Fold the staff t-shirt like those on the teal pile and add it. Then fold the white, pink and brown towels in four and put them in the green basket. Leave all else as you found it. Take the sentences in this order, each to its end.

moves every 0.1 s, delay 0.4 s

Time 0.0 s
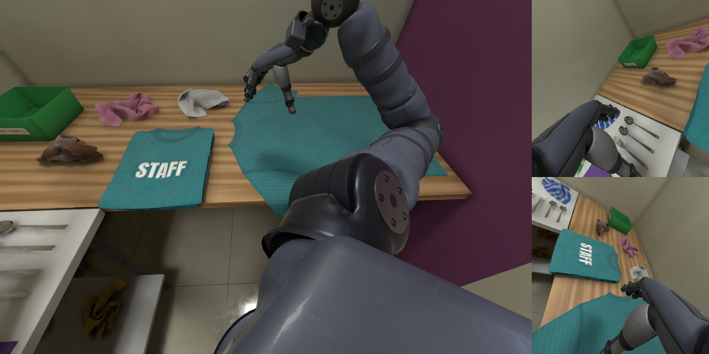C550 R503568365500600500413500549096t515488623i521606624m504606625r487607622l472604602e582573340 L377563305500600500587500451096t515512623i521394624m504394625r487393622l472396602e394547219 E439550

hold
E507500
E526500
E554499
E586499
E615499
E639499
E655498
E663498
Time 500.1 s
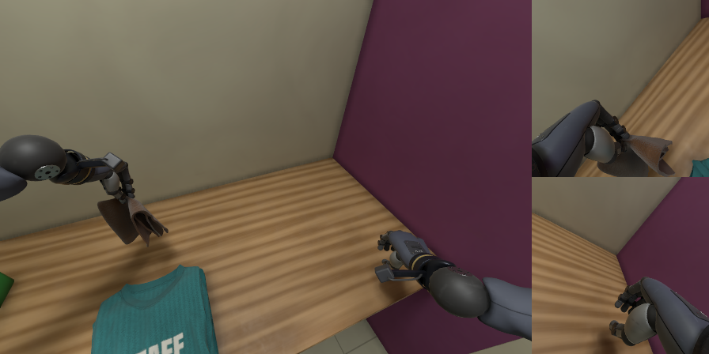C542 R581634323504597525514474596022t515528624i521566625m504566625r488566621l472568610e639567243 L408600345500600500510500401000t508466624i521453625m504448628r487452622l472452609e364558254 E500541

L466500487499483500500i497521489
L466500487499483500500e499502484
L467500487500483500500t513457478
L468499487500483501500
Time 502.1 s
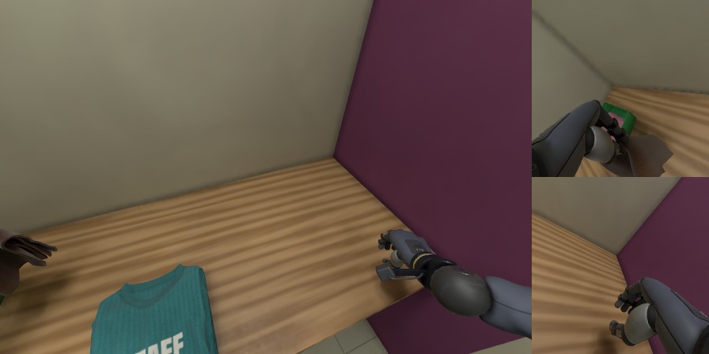C542 R581633323504597525514474596022t515528624i521566625m504566625r488566621l472568610e639567243 L343598318500600500597500476000t503465623i520458622m504447628r488450622l472452609e362555230 E500541

L484500492500487500500
L490500495500492500500
hold
hold
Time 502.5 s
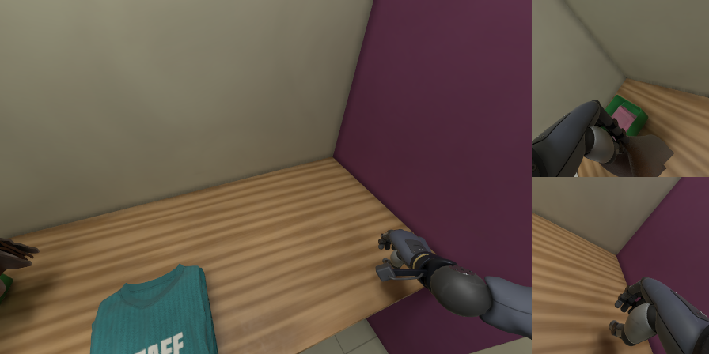C542 R581633323504597525514474596022t515528624i521566625m504566625r488566621l472568610e639567243 L334598313500600500600500496000t503465623i520460622m504447628r488450622l472452609e362555231 E500541

Li498513492
hold
hold
L493500497500495500500
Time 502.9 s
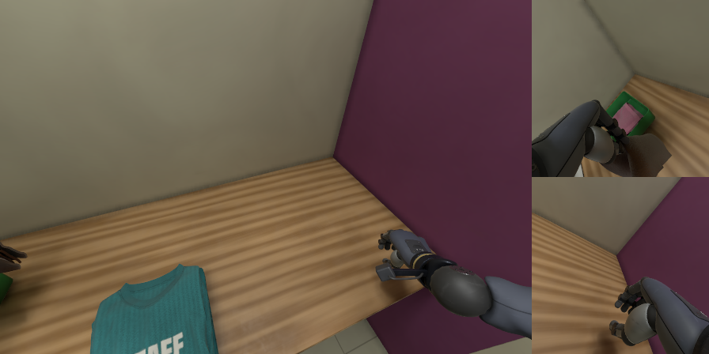C542 R581633323504597525514474596022t515528624i521566625m504566625r488566621l472568610e639567243 L332598312500600500600500503000t502465623i520460621m504447628r488450622l472452609e362555232 E500541

L487500494500490500500
L485500493500488500500
L485501493500489500500
L487501494500490500500
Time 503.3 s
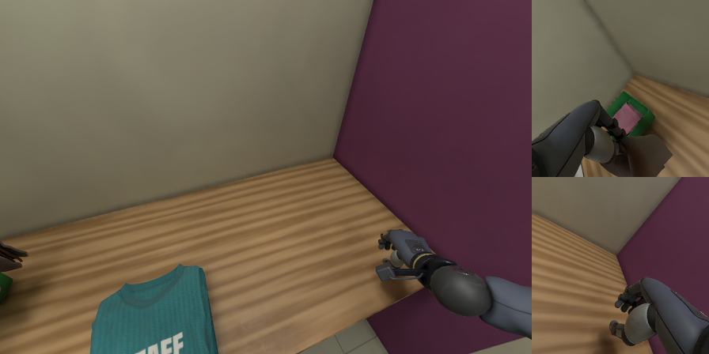C542 R581633323504597525514474596022t515528624i521566625m504566625r488566621l472568610e639567243 L331598312500600500600500506000t502465623i520461621m504447628r488450622l472452609e362555232 E500541

L488500494500490500500
L489500494500491500500
L490500495500492500500
L494500497
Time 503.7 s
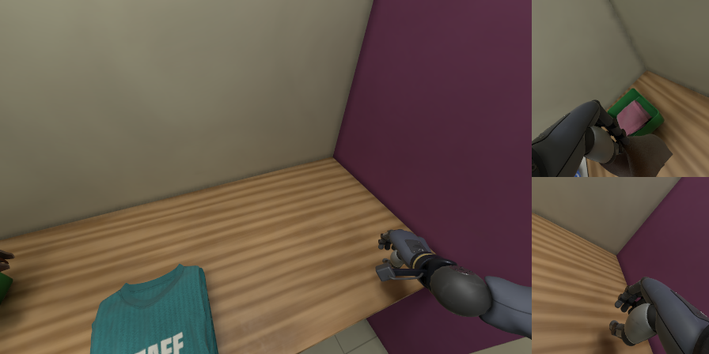C542 R581633323504597525514474596022t515528624i521566625m504566625r488566621l472568610e639567243 L324598309500600500598500522000t502465623i520462621m504447628r488450622l472452609e362556234 E500541

L498500499499498500500
hold
L501500500500500500500
hold
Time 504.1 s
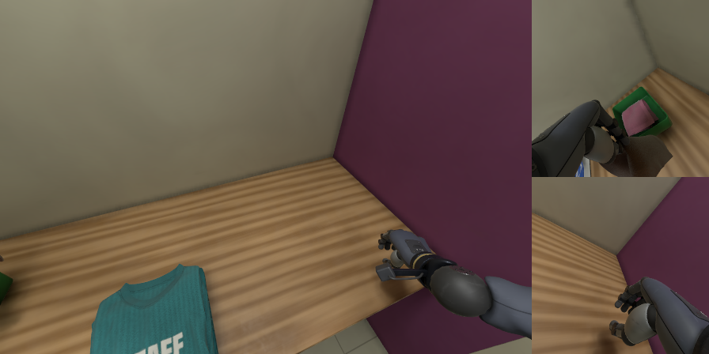C542 R581633323504597525514474596022t515528624i521566625m504566625r488566621l472568610e639567243 L320598307500600500595500532000t502465623i520462620m504447628r488450622l472452609e362556236 E500541

hold
E509499
L500501500 E531498
E563497
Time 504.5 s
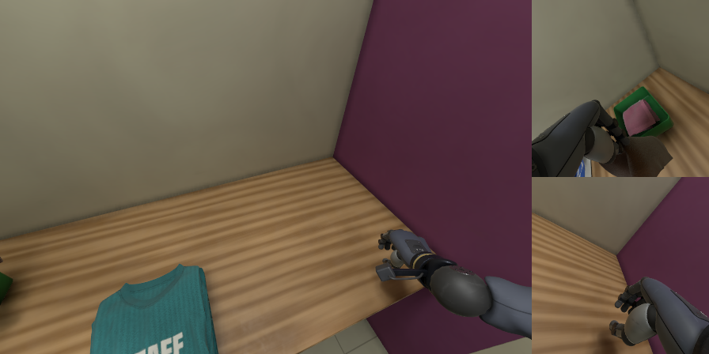C542 R581633323504597525514474596022t515528624i521566625m504566625r488566621l472568610e639567243 L320598307500600500594500533000t502465623i520462620m504447628r488450622l472452609e362556236 E500541

E597497
E625496
E641495
E645495
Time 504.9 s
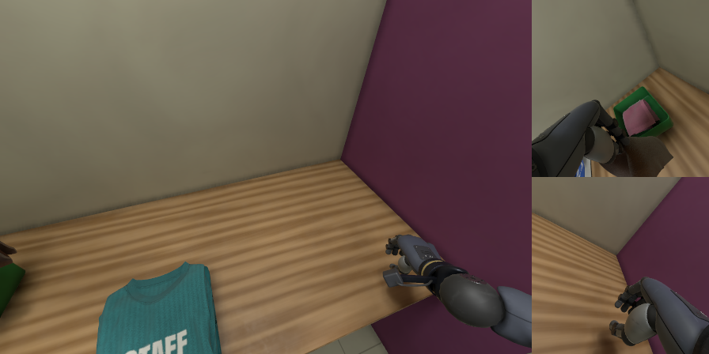C541 R587633318505597525520474595022t515528624i521566625m504566625r488566621l472568610e640567233 L326598319500600500596500526000t502465623i520462620m504447628r488450622l472452609e363556245 E504541

E635495
E613496
E581497
hold
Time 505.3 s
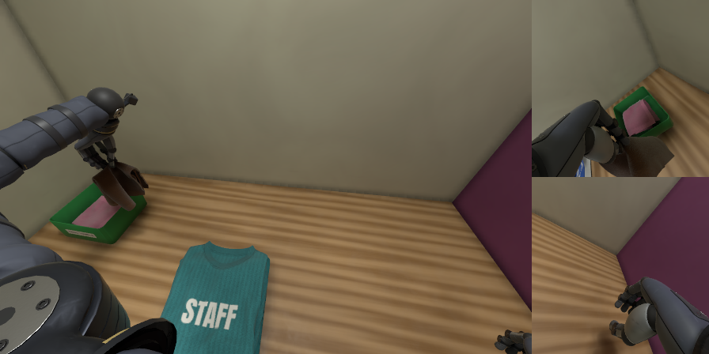C540 R621633253519597518570474567022t515528624i521566625m504566625r488566621l472568610e616567154 L406598402500600500594500467000t502465623i520462620m504447628r488450622l472452609e395556321 E538540

hold
hold
hold
hold
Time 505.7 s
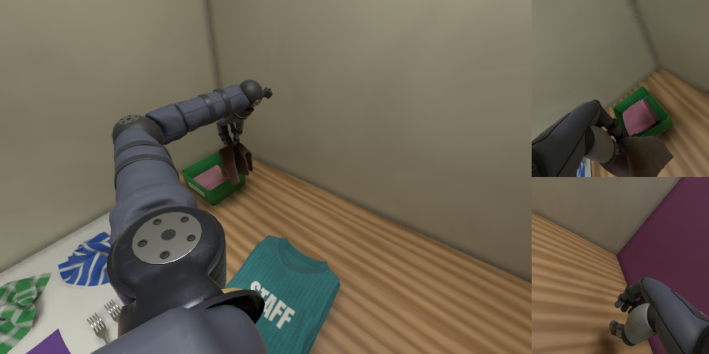C539 R620634204524597509591474533022t515528624i521566625m504566625r488566621l472568610e577568115 L482598426500600500574500432000t502465623i520462620m504447628r488450622l472452609e439557355 E562539

hold
hold
R500502500 L500501500
R500507500e500506500 L500506500e500507500
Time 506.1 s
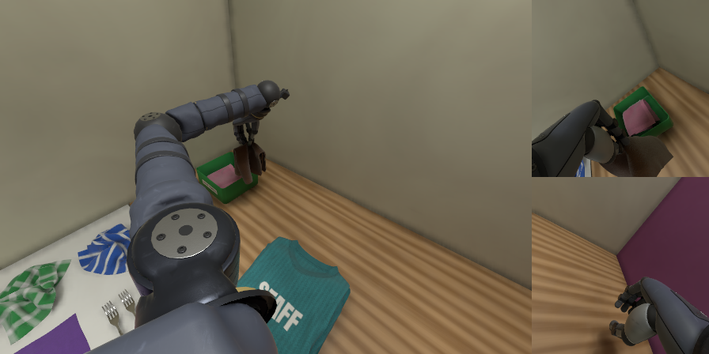C539 R619634201524597508591474531022t515528624i521566625m504566625r488566621l472568610e574568113 L486598426500600500572500431000t502465623i520462620m504447628r488450622l472452609e442557357 E563539

R500514500e500513500 L500514500e500515500
R500521500e500520500 L500521500e500520500
R500526500e500524501 L500526500e500521500
R500526500e501524501 L500526500e499521500
R500522500e500521500 L500522500e500521500
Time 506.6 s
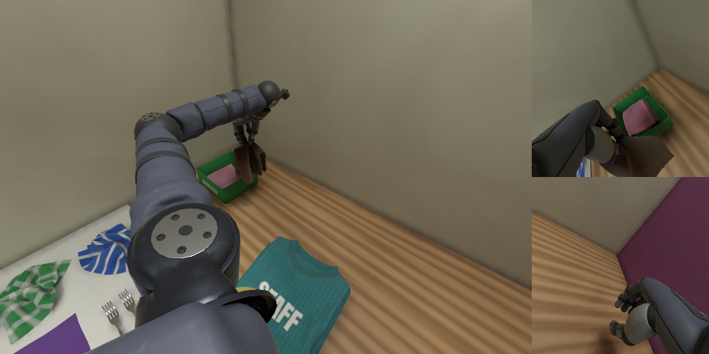C539 R619634201524597508591474531022t515528624i521566625m504566625r488566621l472568610e574569113 L486599426500600500572500431000t502465623i520462620m504447628r488450622l472452609e442558357 E563539

R500521500e500520500 L500521499e500521500
R500520499e500519500 L500519499e500520500
R500520500e500519500 L500519500e500520500
R500519500e500519500 L499519500e500519500
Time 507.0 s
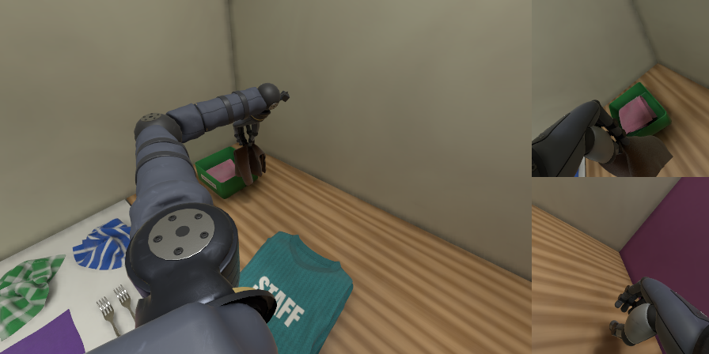C539 R619636201524597508591474531022t515528624i521566625m504566625r488566621l472568610e574569113 L486600426500600500572500431000t502465623i520462620m504447628r488450622l472452609e442557357 E563539

R500518500e500518500 L500518500e500518500
R500516499e500516499 L500516500e500518500
R500510500e500512499 L500510500e501516500
Re499506498
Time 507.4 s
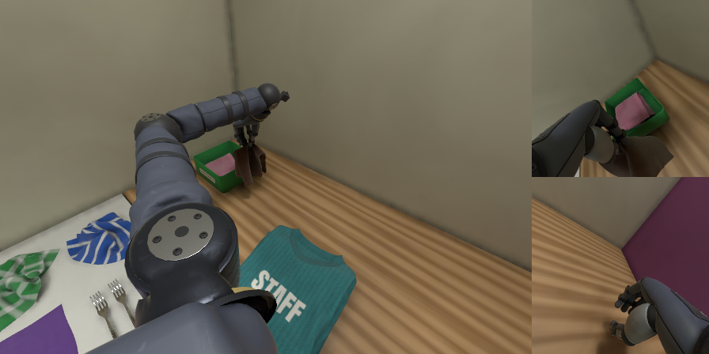C539 R619636201524597508591474531022t515528624i521566625m504566625r488566621l472568610e574569113 L486600426500600500572500431000t502465623i520462620m504447628r488450622l472452609e442557357 E563539

R500500500
hold
hold
hold
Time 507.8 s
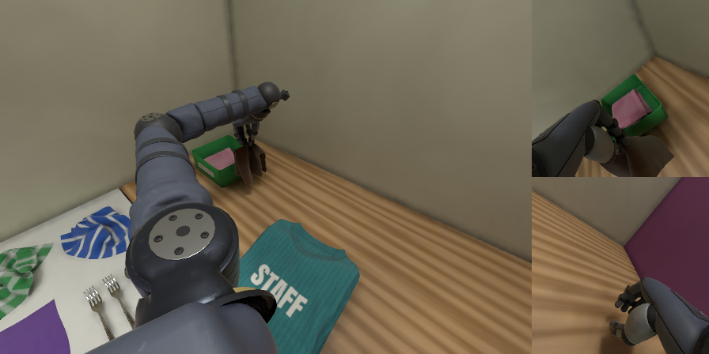C539 R619634201524597508591474531022t515528624i521566625m504566625r488566621l472568610e574568113 L486598426500600500572500431000t502465623i520462620m504447628r488450622l472452609e442557357 E563539

hold
hold
hold
hold
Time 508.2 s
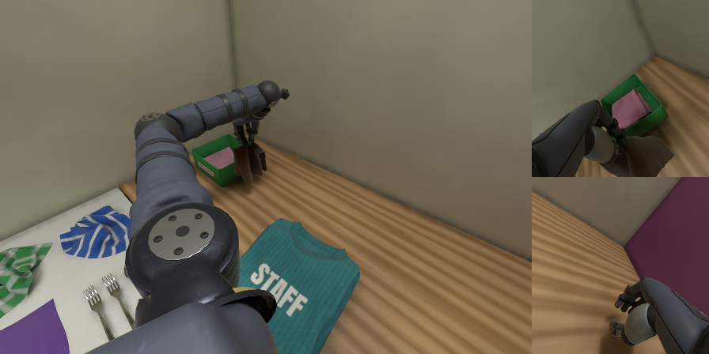C539 R619634201524597508591474531022t515528624i521566625m504566625r488566621l472568610e574568113 L486599426500600500572500431000t502465623i520462620m504447628r488450622l472452609e442557357 E563539

hold
hold
hold
hold
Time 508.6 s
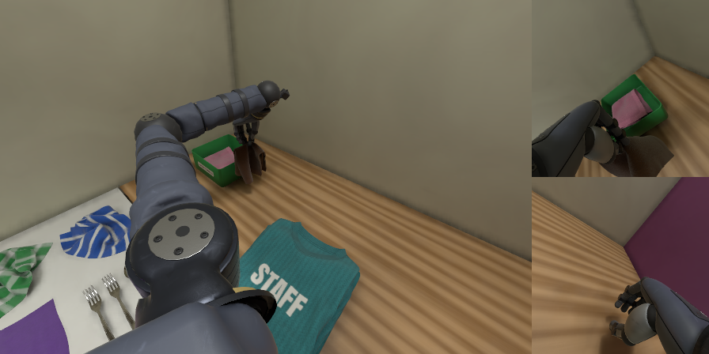C539 R619634201524597508591474531022t515528624i521566625m504566625r488566621l472568610e574568113 L486599426500600500572500431000t502465623i520462620m504447628r488450622l472452609e442557357 E563539

hold
hold
hold
hold
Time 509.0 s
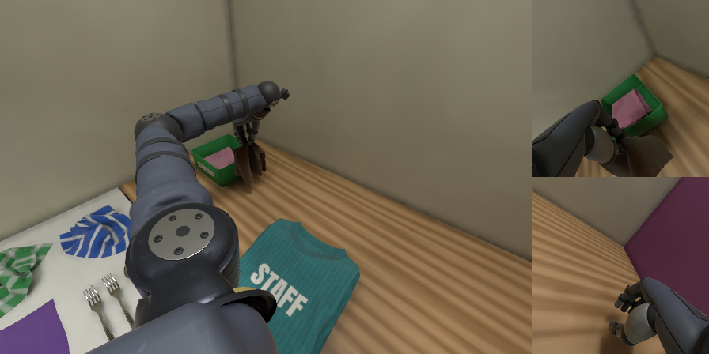C539 R619634201524597508591474531022t515528624i521566625m504566625r488566621l472568610e574568113 L486599426500600500572500431000t502465623i520462620m504447628r488450622l472452609e442557357 E563539

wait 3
L498500502
L495500504
L494500506
L493501506500499499500
L492501507
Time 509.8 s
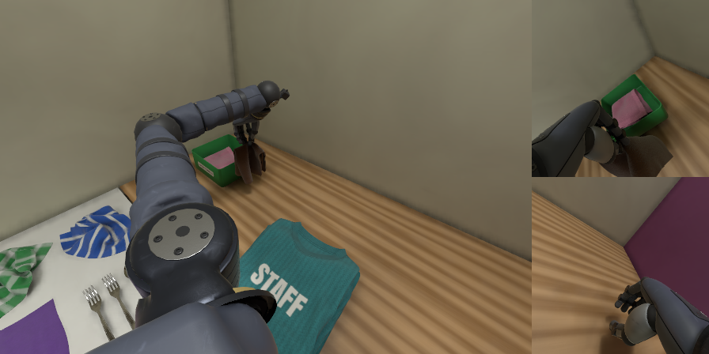C539 R619634201524597508591474531022t515528624i521566625m504566625r488566621l472568610e574568113 L486599426500600500572500431000t502465623i520462620m504447628r488450622l472452609e442557357 E563539

L491501508499499500500
L491501509499499500500
L490501509
L489501510500499499500
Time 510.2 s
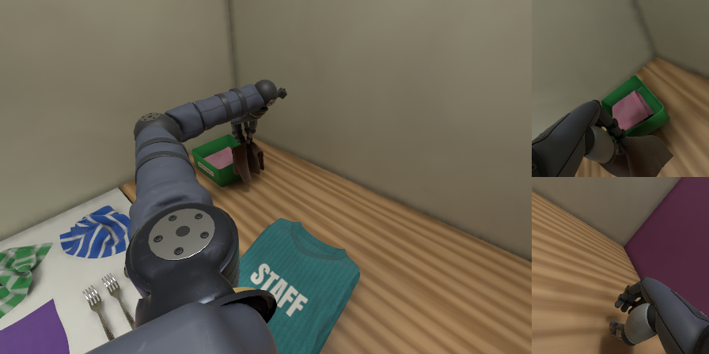C539 R619634201524597508591474531022t515528624i521566625m504566625r488566621l472568610e574568113 L484599429501600500572499431000t502465623i520462620m504447628r488450622l472452609e442557356 E563539

L489502511
L489502511
L488502511500499500500
L487502511499499499500
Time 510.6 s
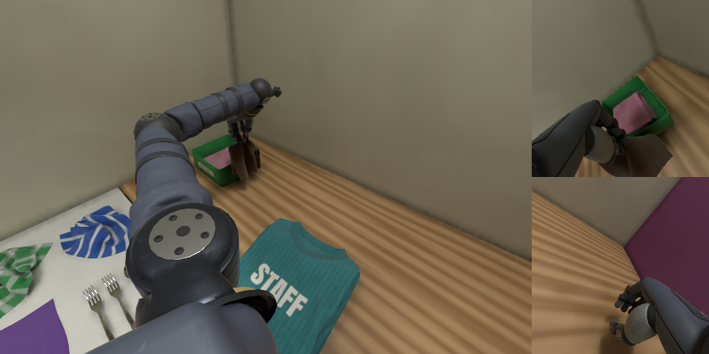C539 R619634201524597508591474531022t515528624i521566625m504566625r488566621l472568610e574568113 L479599433501600499573499432000t502465623i520462620m504447628r488450622l472452609e442557357 E563539

L487502512499499499500
L487503512
L487503512500499500500
L486504512
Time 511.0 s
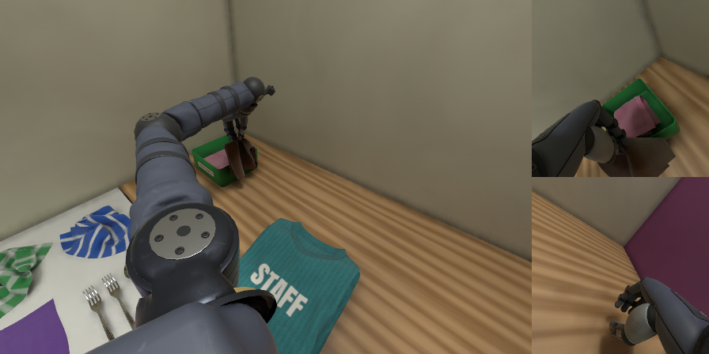C539 R619634201524597508591474531022t515528624i521566625m504566625r488566621l472568610e574568113 L474600437502600498574498433000t502465623i520462620m504447628r488450622l472452609e443557357 E563539

L486504512500499499500
L486505512
L486505512
L487505511500499500500
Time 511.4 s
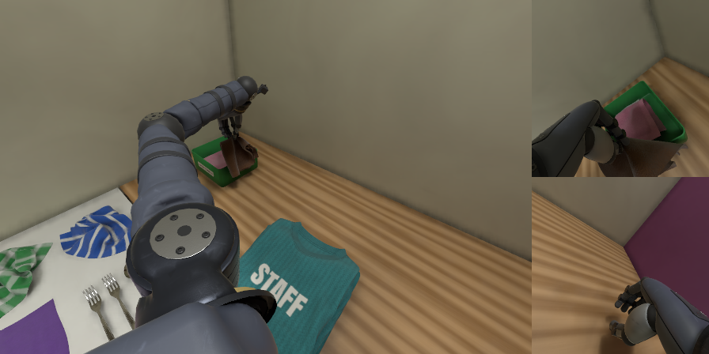C539 R619634201524597508591474531022t515528624i521566625m504566625r488566621l472568610e574568113 L469601443503600497574496433000t502465623i520462620m504447628r488450622l472452609e444557358 E563539

L488505511
L489505510500499500500
L489506509
L490506508501499501500
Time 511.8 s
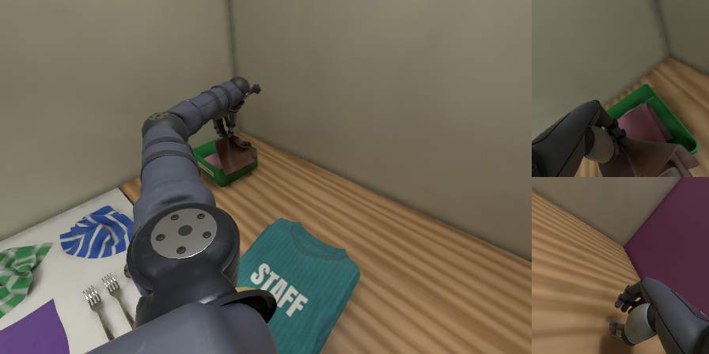C539 R619634201524597508591474531022t515528624i521566625m504566625r488566621l472568610e574568113 L463603448504600497575495434000t502465623i520462620m504447628r488450622l472452609e446557359 E563539

L491506507
L492506507501499501500
L492506507
L493506506
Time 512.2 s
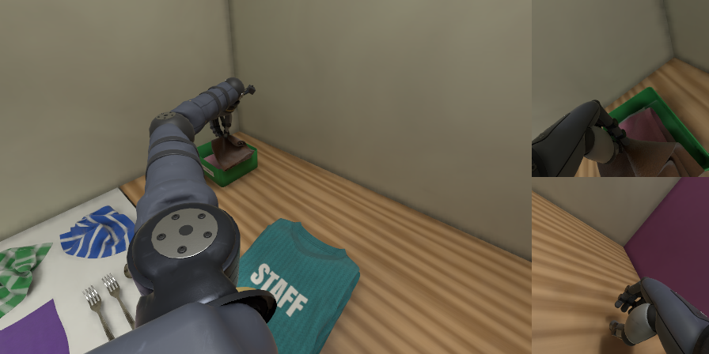C539 R619634201524597508591474531022t515528624i521566625m504566625r488566621l472568610e574568113 L458605452504600497576495435000t502465623i520463620m504447628r488450622l472452609e449558360 E563539

L494506505501499501500
L495505504
L496504503
L498502502
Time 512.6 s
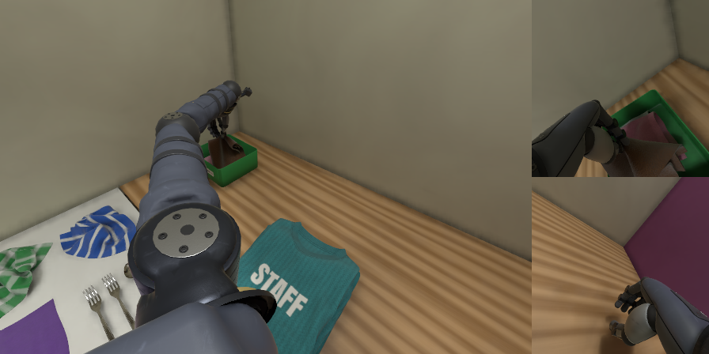C539 R619634201524597508591474531022t515528624i521566625m504566625r488566621l472568610e574568113 L455607455503600498576497435000t502465623i520463620m504447628r488450622l472452609e452558361 E563539

hold
hold
hold
hold
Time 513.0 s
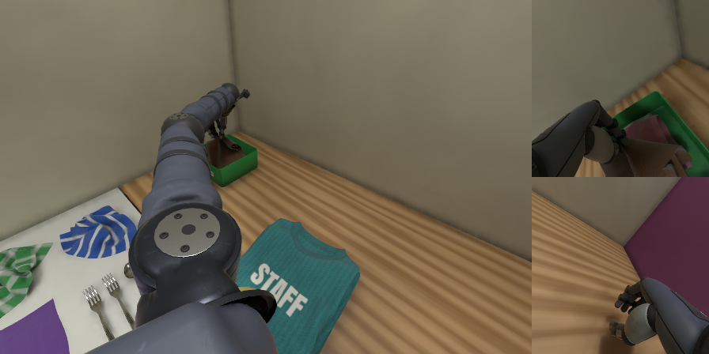C539 R619634201524597508591474531022t515528624i521566625m504566625r488566621l472568610e574568113 L452610457502600499577498436000t502465623i520463620m504447628r488450622l472452609e454559362 E563539

Li500497501
Li500493503
Li500493503
Li500493502m502520489
Li500493502
Li500493502
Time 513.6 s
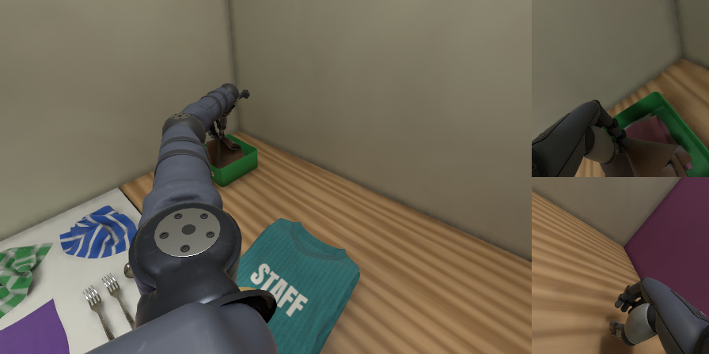C539 R619634201524597508591474531022t515528624i521566625m504566625r488566621l472568610e574568113 L452609457502600499577498436000t502464623i520460621m504446629r488449622l472452609e454559362 E563539

Li500492501
Li500492501
Li500492501r500504498
Li500492500
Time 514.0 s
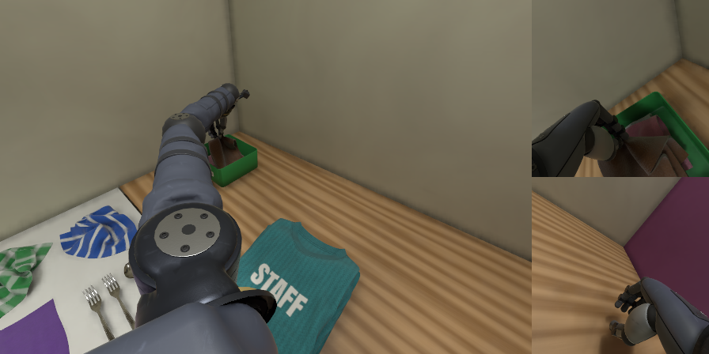C539 R619634201524597508591474531022t515528624i521566625m504566625r488566621l472568610e574568113 L452609457502600499577498436000t505456621i520451624m502442630r488450622l472452609e454559362 E563539

Li500492500
Li500492499
Li500495499
Li499499499
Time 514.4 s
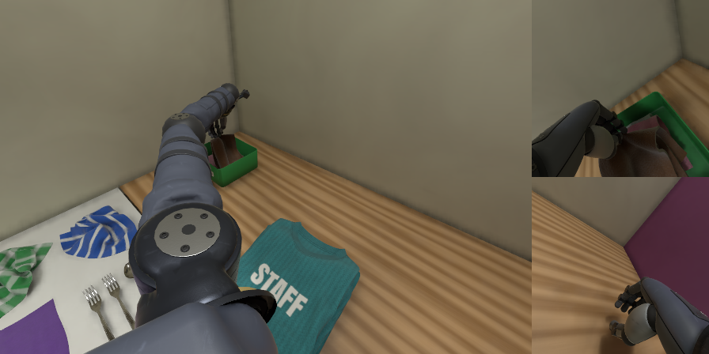C539 R619634201524597508591474531022t515528624i521566625m504566625r488566621l472568610e574568113 L452609457502600499577498436000t512443617i521436627m501442630r488455620l472452609e454559362 E563539

Li499503498
hold
Li500503499
hold
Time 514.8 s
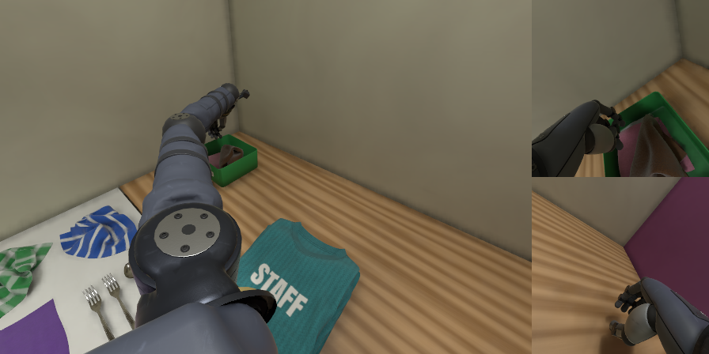C539 R619634201524597508591474531022t515528624i521566625m504566625r488566621l472568610e574568113 L452609457502600499577498436000t518428607i522424627m505464619r488455619l472452609e454559362 E563539

hold
hold
hold
hold
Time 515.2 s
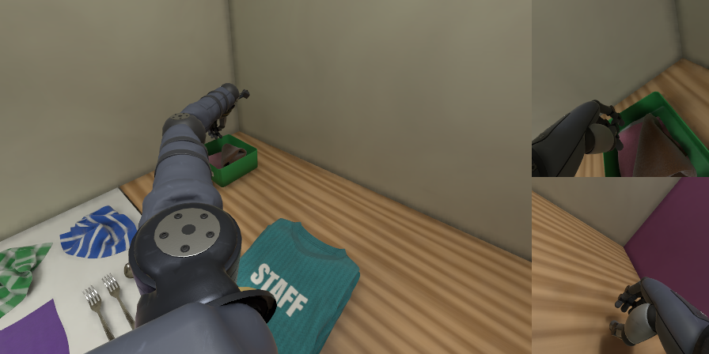C539 R619634201524597508591474531022t515528624i521566625m504566625r488566621l472568610e574568113 L452609457502600499577498436000t518427606i522424625m506464618r488455619l472452609e454559362 E563539

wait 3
L504501499501498500500t500504503i499508500m499495502r500495501l500497500
L508501499503495499500t497542518m498469507r499478502l499478501
L510501498504493498500t497547517i499503500m498464508r498474502l499475501
L511500498504492498500t498542513m499472505r500480501l500482500
L513501498505490498500t499522504i500498500m501488500r500490500l502494499
L516501498506489498500t500510501r501496500l501496499
L516502498506488497500l501497499
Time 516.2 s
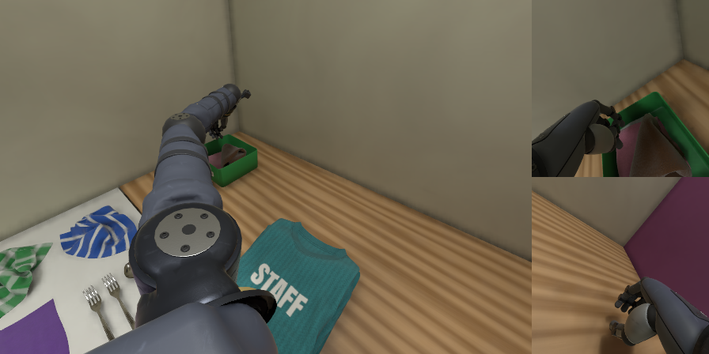C539 R619634201524597508591474531022t515528624i521566625m504566625r488566621l472568610e574568113 L455610457503600502580499440000t516446617i521430625m503448623r487443621l471440611e454559362 E563539

L516502499506488497500
L516502499506488497500
L516502499506487497500
L516505499506487498500
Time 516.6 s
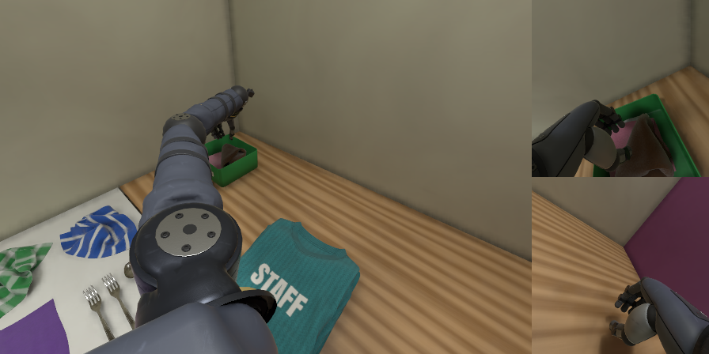C539 R619634201524597508591474531022t515528624i521566625m504566625r488566621l472568610e574568113 L461610456505599511588501452035t515478624i521428625m504428625r487428622l472427610e455559362 E563539

L514508499506487499500
L513511499505488499500
L512512500505489499500
L511513500504490499500
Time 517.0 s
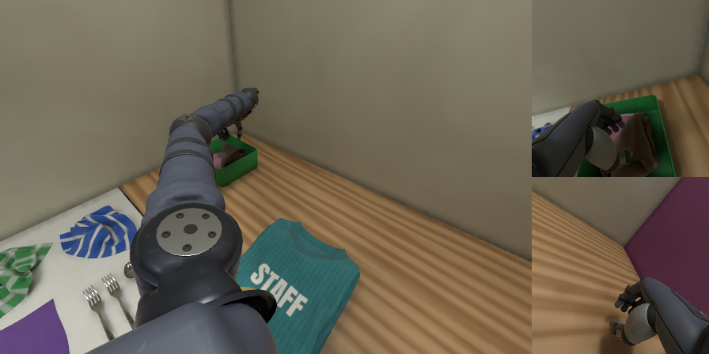C539 R619634201524597508591474531022t515528624i521566625m504566625r488566621l472568610e574568113 L468611457506598521595500470036t515479624i521428625m504428625r488427622l473425609e460561363 E563539

L509513500504491500500
L507511500503492500500
L505509500503494499500
L503505500
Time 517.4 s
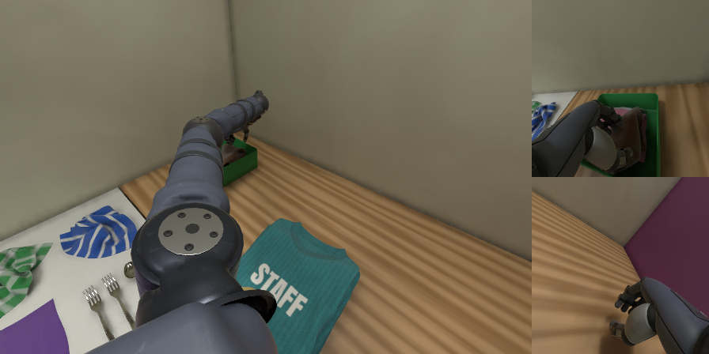C539 R619634201524597508591474531022t515528624i521566625m504566625r488566621l472568610e574568113 L473615457503596529599500487036t515479624i521428625m504428625r488427622l473425609e467563365 E563539

L501502500500499500500
hold
hold
hold
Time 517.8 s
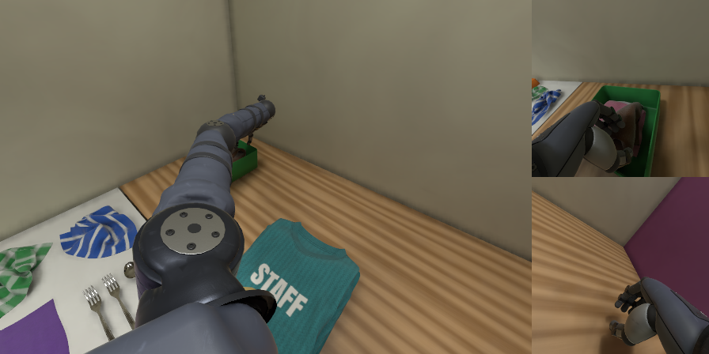C539 R619634201524597508591474531022t515528624i521566625m504566625r488566621l472568610e574568113 L475619457501594534600500497036t515479624i521428625m504428625r488427622l473425609e471565365 E563539

L500501500
L499502501
L499504502
L500506502
